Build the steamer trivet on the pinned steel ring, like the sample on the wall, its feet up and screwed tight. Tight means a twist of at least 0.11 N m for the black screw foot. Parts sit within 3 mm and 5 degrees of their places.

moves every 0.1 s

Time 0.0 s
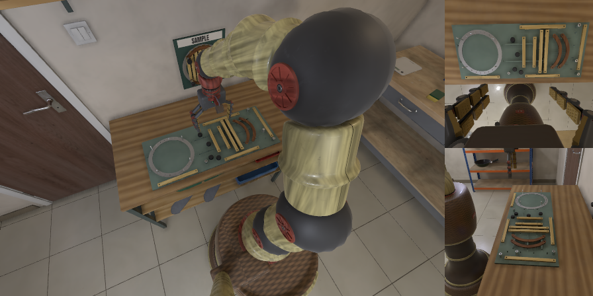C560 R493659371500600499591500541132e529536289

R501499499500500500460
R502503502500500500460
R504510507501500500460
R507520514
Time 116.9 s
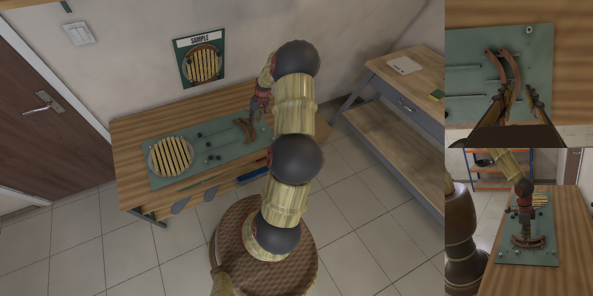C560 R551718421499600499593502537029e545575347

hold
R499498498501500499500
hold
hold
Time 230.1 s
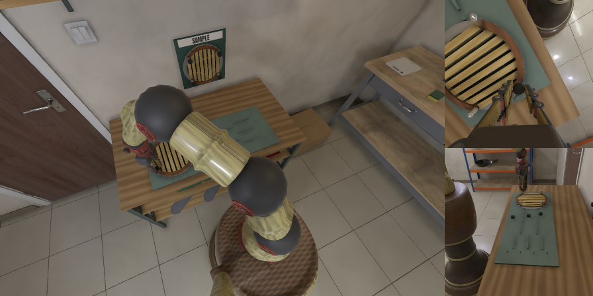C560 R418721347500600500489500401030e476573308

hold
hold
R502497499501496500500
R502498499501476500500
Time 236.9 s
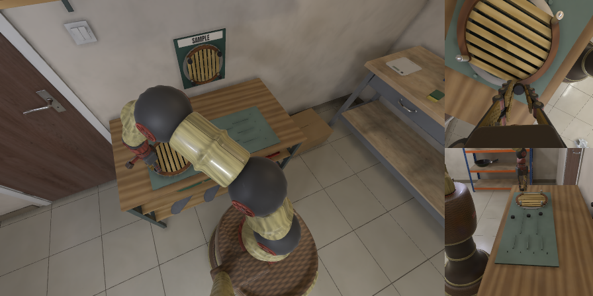C560 R418721346501600500573499432027e476573308

R501499500500557501500
R501499500500557501500
R501499499500553501500
R502499499500534501500
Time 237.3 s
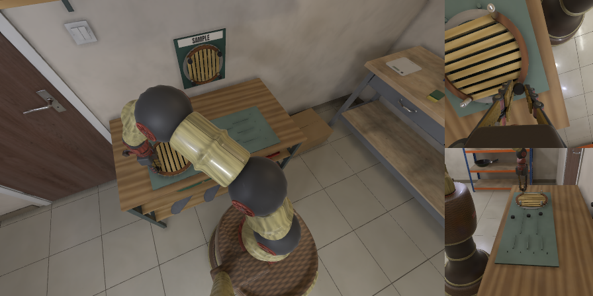C560 R418721347500600500502500400027e476573308

R502499499500514500500
R502499499
hold
R502499499500501500513
hold
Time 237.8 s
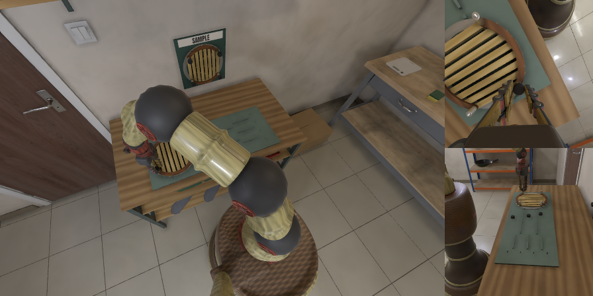C560 R418721346500600500490500400027e476573308

hold
hold
hold
hold
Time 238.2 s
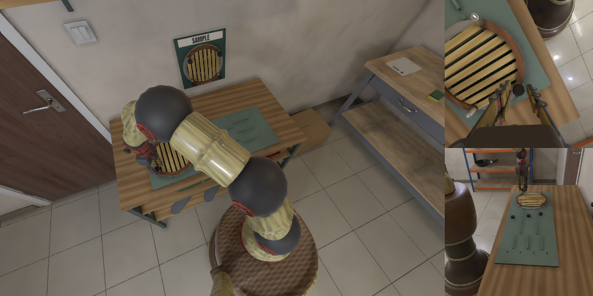C560 R419722346500600500490500401040e476573308

hold
hold
R502489500
R505480501500499501500
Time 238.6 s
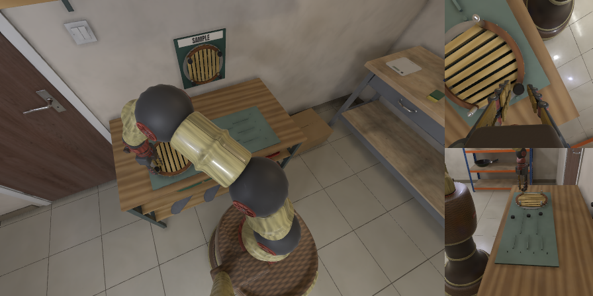C560 R419719346500600500490500401040e477572307

R517477504500494501500
R532483508500489500500
R543491512500485499500
R548496513500483499500
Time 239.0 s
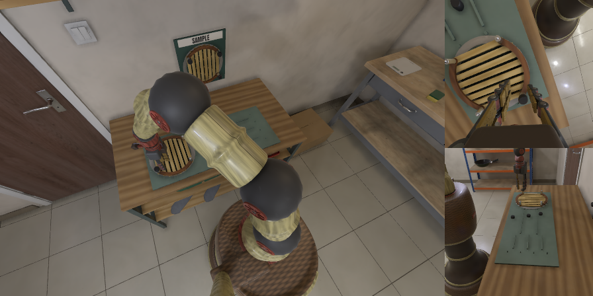C560 R432714350500600500507500400040e485565307

R550499513500482499500
R550499513501481500500
R550498514501481500500
R551498513500482499500
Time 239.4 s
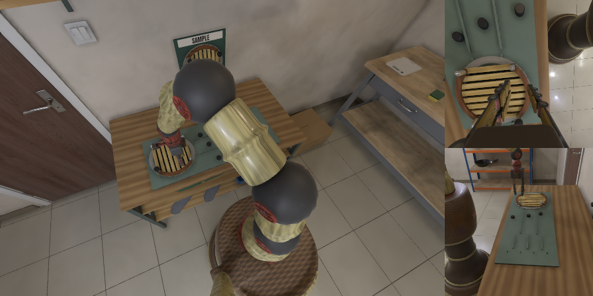C560 R453714356499600500534500406040e496561310

R551499513500482499500
R550499514501481499500
R550499514501481499500
R551499513501482499500
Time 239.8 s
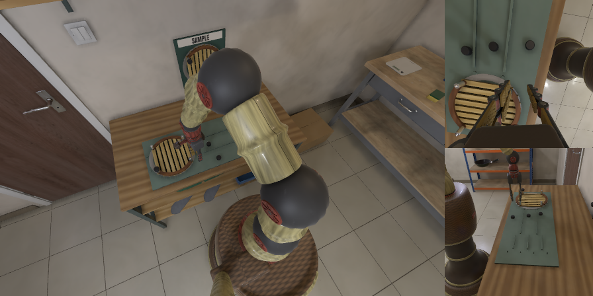C560 R473714362499600500558501419040e506558312

R551499513501482499500
R550499514500482498500
R546500513500483498500
R540503510500485499500
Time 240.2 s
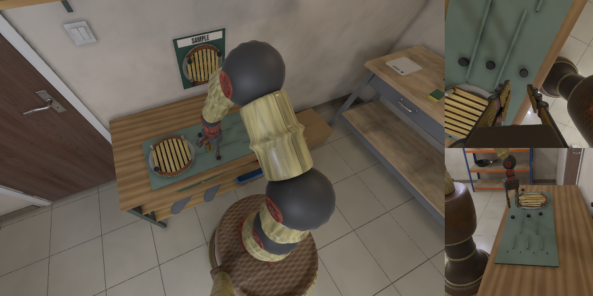C560 R493715367499600499577500436040e516557315

R526508506501490499500
R513512503
R504509501
hold
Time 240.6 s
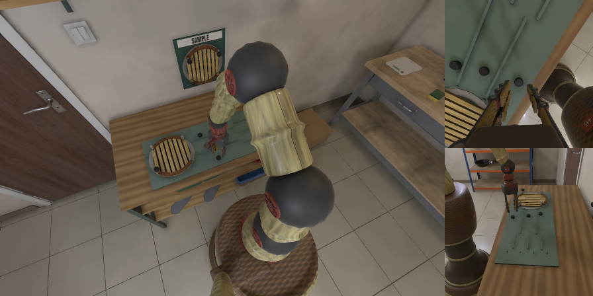C560 R498719368500600500581500441040e518559318

hold
hold
R501498499500500500500
hold
hold
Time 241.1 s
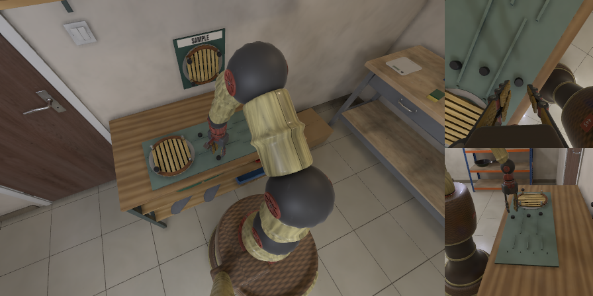C560 R498719368500600500581500441040e518559318

hold
hold
R500509500e495507512
R500519500e492514518
R500525499e492518519
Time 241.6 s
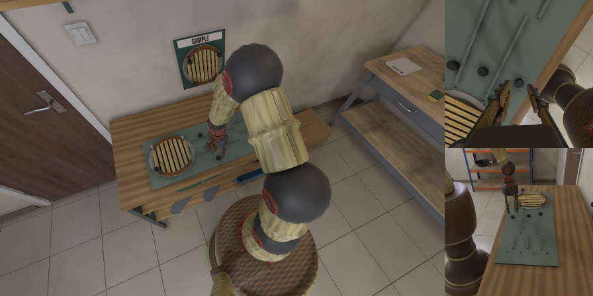C560 R498723369500600500581500441040e516562322

R501524499e493518516
R501518499e494514513
R501511499e496510510
R501504499
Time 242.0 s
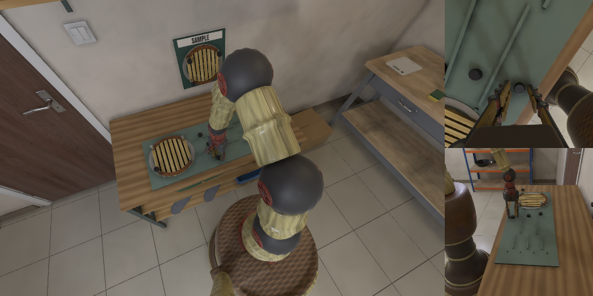C560 R498731368500600500581500441040e515567327

hold
hold
R501499499500500500481
hold
hold
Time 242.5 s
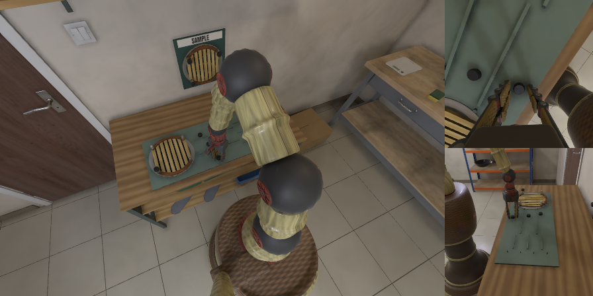C560 R498732368500600500581500441040e514568327

hold
hold
hold
hold
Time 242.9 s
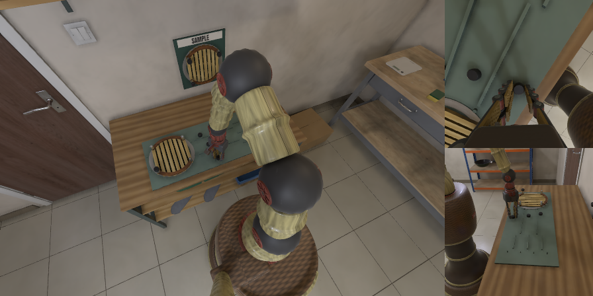C560 R498732368500600500581500441027e514567327

hold
hold
hold
R501488500
R500477500
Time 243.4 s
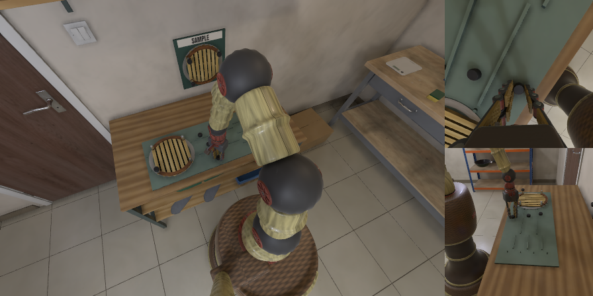C560 R498731368500600500581500441027e515566326

R496463500
R492458500500499500500
R488466501500492500500
R485480501499485500500
